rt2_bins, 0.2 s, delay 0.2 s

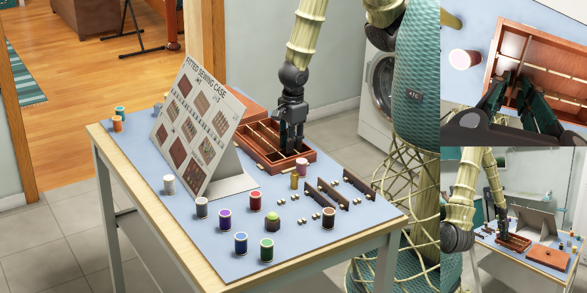R 518 -183 61, 0 0 -100, -14 -99 0, 24. Base. Camera 1631 1027 1032, -49 -70 -51, -81 59 -3

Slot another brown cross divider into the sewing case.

0 126 141 134 129 128 156 200 128 128 128
